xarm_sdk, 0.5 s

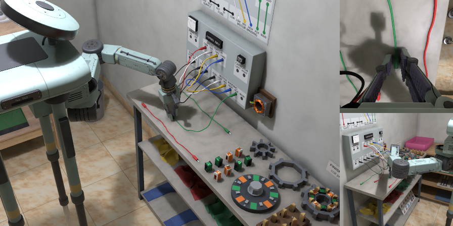R 640 -3 26, 14 -2 -99, -98 11 -14, 19. Base. Camera -186 -1264 1223, 42 66 -62, 85 -53 1
arm.set_servo_cartesian([640.4, -3.1, 25.9, -172.0, 0.1, -96.6])
arm.set_gripper_position(131)
base.move(0.0, 0.0, 0.0)

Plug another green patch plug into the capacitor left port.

arm.set_servo_cartesian([641.6, -3.4, 18.4, -171.9, 0.1, -96.6])
arm.set_gripper_position(3)
